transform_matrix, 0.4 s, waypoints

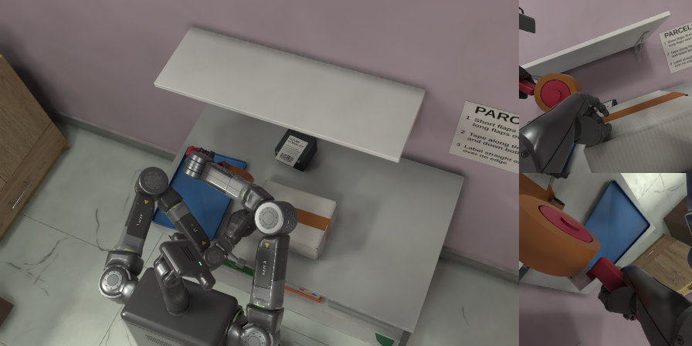R 582 166 269, 93 13 -33, -35 41 -84, 0, tips 27 64 109, 22 47 81, 10 32 75, -8 26 73, -18 28 72. L 448 -45 119, 61 -36 -70, -77 -6 -64, 2, tips 16 -46 122, 21 -76 125, 4 -50 125, -13 -59 122, -28 -61 110. Base. Camera -232 -532 1856, 42 28 -86, 37 -92 -11
right matrix: -0.024 -0.354 0.935 0.582 -0.901 0.412 0.133 0.166 -0.433 -0.839 -0.329 0.269; gripper: 0.000; thumb: 0.027 0.064 0.109; index: 0.022 0.047 0.081; middle: 0.010 0.032 0.075; ring: -0.008 0.026 0.073; little: -0.018 0.028 0.072
left matrix: -0.187 -0.770 0.610 0.448 -0.929 -0.064 -0.365 -0.045 0.320 -0.635 -0.703 0.119; gripper: 0.002; thumb: 0.016 -0.046 0.122; index: 0.021 -0.076 0.125; middle: 0.004 -0.050 0.125; ring: -0.013 -0.059 0.122; little: -0.028 -0.061 0.110
base: 0.000 0.000 0.000

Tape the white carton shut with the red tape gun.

right matrix: -0.036 -0.352 0.935 0.581 -0.943 0.322 0.085 0.162 -0.332 -0.879 -0.344 0.263; thumb: 0.028 0.082 0.093; index: 0.021 0.042 0.077; middle: 0.013 0.031 0.066; ring: -0.008 0.027 0.072; little: -0.016 0.028 0.069
left matrix: -0.190 -0.770 0.610 0.450 -0.926 -0.065 -0.371 -0.045 0.325 -0.635 -0.701 0.111; gripper: 0.000; thumb: 0.015 -0.047 0.122; index: 0.021 -0.077 0.125; middle: 0.004 -0.048 0.124; ring: -0.013 -0.060 0.122; little: -0.028 -0.062 0.110
base: 0.000 0.001 0.000
